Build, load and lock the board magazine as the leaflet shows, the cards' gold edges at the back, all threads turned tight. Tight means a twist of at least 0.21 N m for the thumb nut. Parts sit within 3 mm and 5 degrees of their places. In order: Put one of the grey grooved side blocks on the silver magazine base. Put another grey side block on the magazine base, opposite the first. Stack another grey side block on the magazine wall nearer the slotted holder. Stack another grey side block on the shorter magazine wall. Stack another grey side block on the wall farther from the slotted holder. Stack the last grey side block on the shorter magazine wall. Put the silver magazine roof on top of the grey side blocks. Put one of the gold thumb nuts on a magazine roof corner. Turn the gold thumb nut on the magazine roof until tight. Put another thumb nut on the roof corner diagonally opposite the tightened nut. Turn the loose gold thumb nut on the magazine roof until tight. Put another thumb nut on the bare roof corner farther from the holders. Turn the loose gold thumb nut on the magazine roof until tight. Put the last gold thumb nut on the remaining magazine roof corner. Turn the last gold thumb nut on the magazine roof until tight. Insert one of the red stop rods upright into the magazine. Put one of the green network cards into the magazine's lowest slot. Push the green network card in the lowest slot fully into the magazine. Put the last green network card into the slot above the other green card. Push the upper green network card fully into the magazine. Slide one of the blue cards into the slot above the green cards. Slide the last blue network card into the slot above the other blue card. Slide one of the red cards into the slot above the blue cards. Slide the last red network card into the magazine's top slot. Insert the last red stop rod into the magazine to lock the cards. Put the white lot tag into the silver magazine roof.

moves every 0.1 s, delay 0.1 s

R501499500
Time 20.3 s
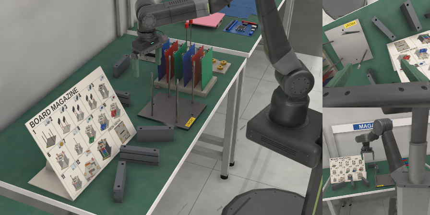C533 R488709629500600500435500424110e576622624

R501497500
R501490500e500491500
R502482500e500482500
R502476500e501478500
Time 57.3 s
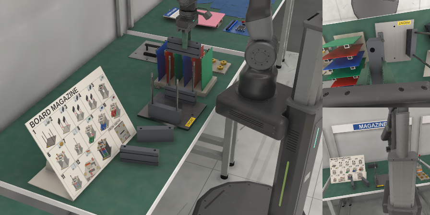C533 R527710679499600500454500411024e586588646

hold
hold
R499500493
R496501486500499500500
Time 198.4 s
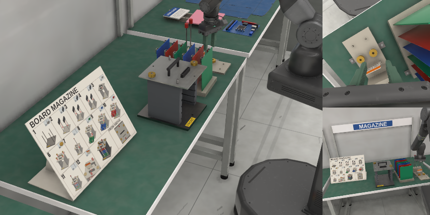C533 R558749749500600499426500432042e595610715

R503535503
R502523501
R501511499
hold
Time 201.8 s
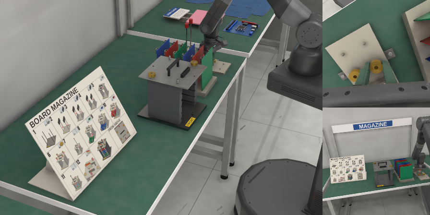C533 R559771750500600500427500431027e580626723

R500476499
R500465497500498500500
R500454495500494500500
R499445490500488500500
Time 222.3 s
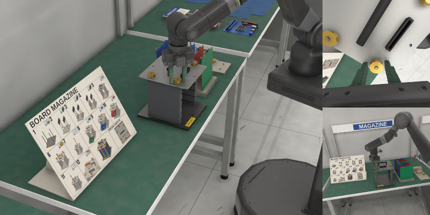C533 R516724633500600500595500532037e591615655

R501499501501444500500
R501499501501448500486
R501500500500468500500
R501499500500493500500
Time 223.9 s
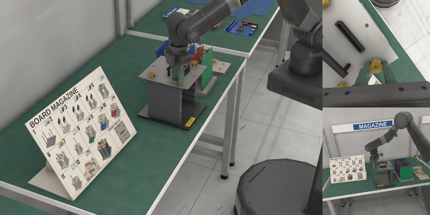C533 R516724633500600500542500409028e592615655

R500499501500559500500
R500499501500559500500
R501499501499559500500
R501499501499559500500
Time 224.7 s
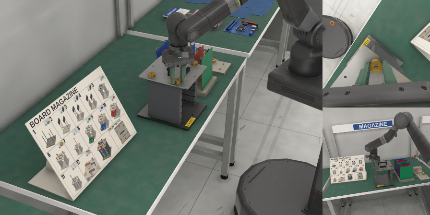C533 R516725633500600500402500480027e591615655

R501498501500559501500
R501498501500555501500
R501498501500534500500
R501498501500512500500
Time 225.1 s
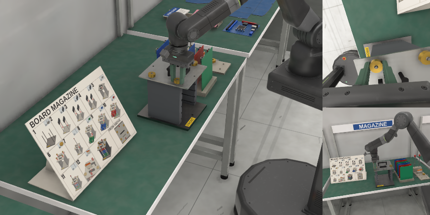C533 R516725633500600500418500558027e592615655

hold
hold
R501498501500499500510
R501498501500495500500
R501498501500476500500
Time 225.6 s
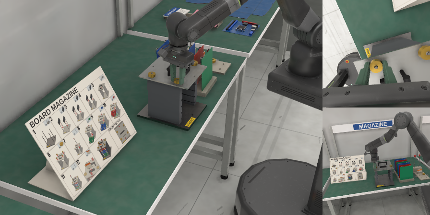C533 R516725633500600500421500561027e592615655

R501499500500456500500
R501500500500446500500
R501500500500444500500
R501499500500444500500
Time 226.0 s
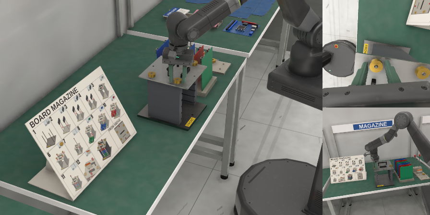C533 R516724633500600500400500509037e592615655

R501499500500444500500
R501500501500444500500
R501500501500444500500
R501499501500444500500
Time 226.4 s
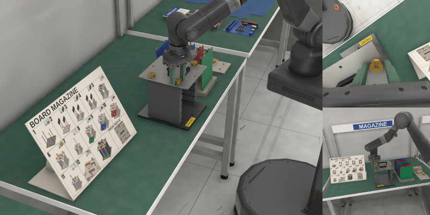C533 R516724633500600500428500431037e591615655

R501499500500444501500
R501499500500444501500
R501499501501444500500
R501499501501444500500
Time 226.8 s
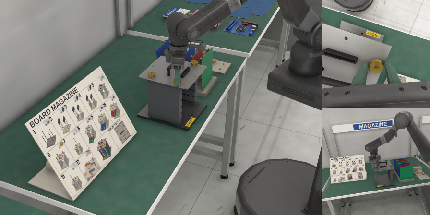C533 R516724633499600500505500400037e592615655

R501499500500444500500
R501499500500445500500
R501499501500445500500
R501500501500444500500
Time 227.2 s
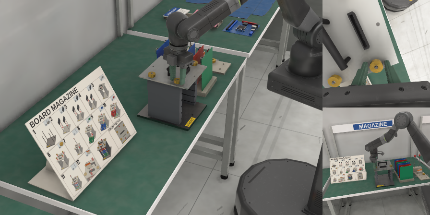C533 R516724633500600500579500438037e592615655

R501499501500444500500
R501499500501444501500
R501499500501444501500
R501499500500444500500
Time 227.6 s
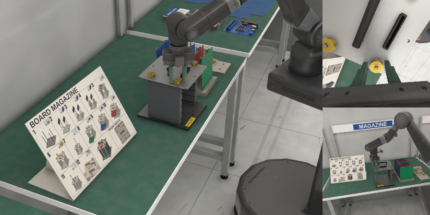C533 R516724633500600500598500519037e592615655

R500499501500448500486
R501500501500468500500
R501500501500493500500
R501499501500523500500
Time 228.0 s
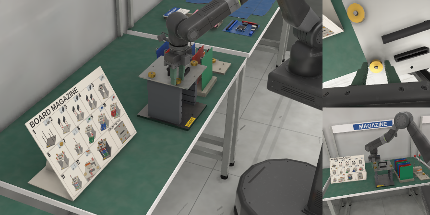C533 R516724633500600500563500578037e592615655

R501499500500547500500
R501499500500557500500
R501499500500559500500
R501499500499559500495
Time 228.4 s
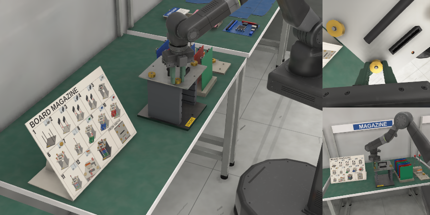C533 R516724633500600500595500531027e591615655

R501499500499559500500
R501499500500559500500
R501499500500559500500
R500499501500559501500
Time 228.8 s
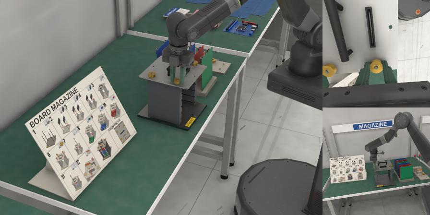C533 R516725633500600500583500445027e591615655

R500499501500559501500
R500498501500559501500
R500498501499558501500
R500498501499558501500
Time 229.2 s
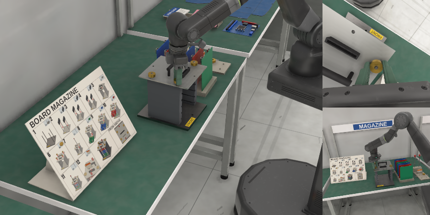C533 R516725633500600500508500400027e591615654

R500498501500559500500
R500498501500559500500
R500498501500559501500
R500498501500559501500
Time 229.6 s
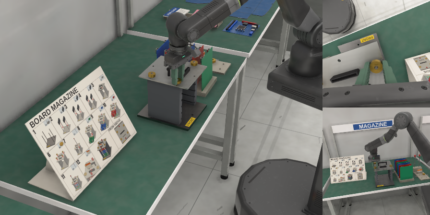C533 R516725633500600500427500431027e591615654

R501498502499559501500
R501498502499559501500
R501498502500559500500
R501498502500559500500
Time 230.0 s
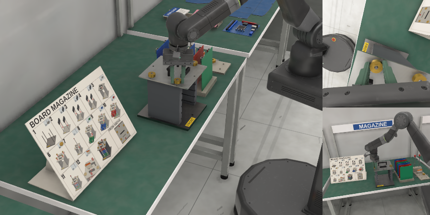C533 R516725633500600500401500514027e592615655

R501498502500555500500
R501498501500534500500
hold
hold
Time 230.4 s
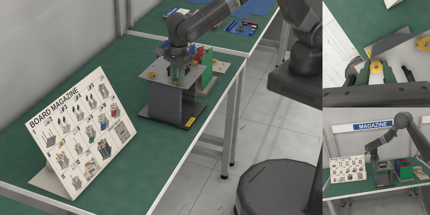C533 R516725633500600500437500577027e591615655

R501498502500500500500
R501498502500500500510
hold
hold
hold
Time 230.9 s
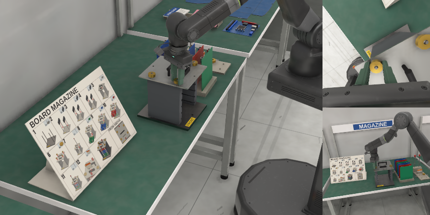C533 R516725633500600500438500578036e591615655

R501499500500496500500
R501500500500478500500
R502500500500459500500
R502499500500450500500
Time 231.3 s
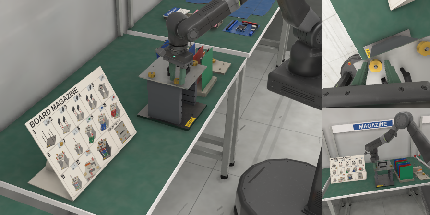C533 R516724634500600500421500562037e592615655

R501499500500449500500
R500499501500449500500
R501500501500449500500
R501500501500449500500
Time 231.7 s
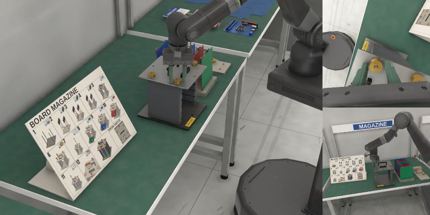C533 R516724633500600500401500488037e591615655

R501499500500452500500
R501499500500470500500
hold
hold
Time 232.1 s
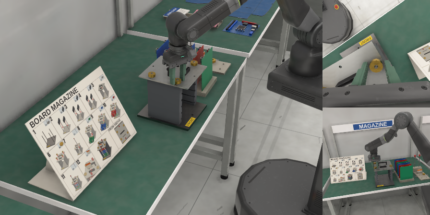C533 R516724633500600500422500438037e591615655

R501499501500500501486
hold
hold
hold
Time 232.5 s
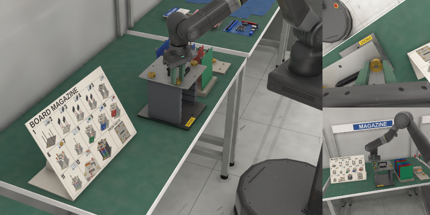C533 R516724633499600500422499437027e592615655

R501499501500504500500
R501499501500522500495
R501499501500542500500
R501499500500550500500
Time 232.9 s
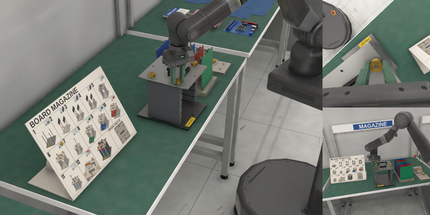C533 R516724633499600500410499457027e592615655

R501499500500551500500
R501499500499552500500
R501499501499549500500
R501499501500531500500
